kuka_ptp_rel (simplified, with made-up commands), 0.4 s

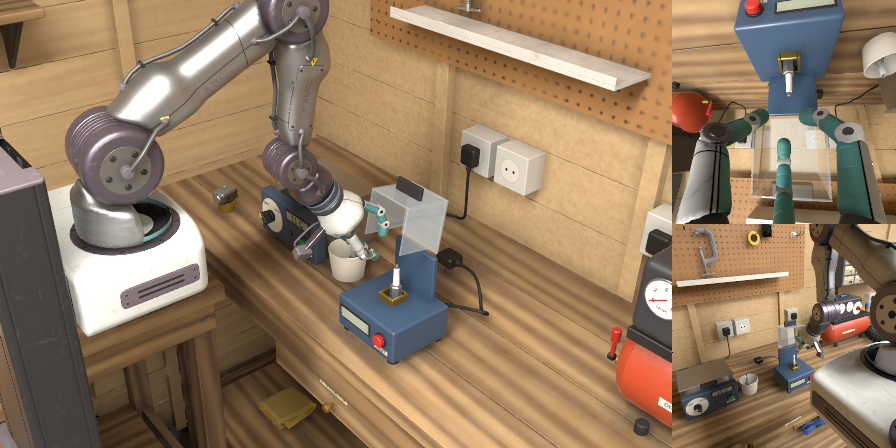R joints 8 52 138 -48 -61, 445 -52 214, 61 -9 -79, 50 81 30, 34, tips 0 -24 123, 21 12 123, -21 12 123. Torso joints 872. Camera -270 -896 899, 52 69 -51, 79 -61 -1

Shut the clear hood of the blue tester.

PTP_REL {A1 -0.14, A2 -19.31, A3 -9.41, A4 37.47, A5 -2.04}
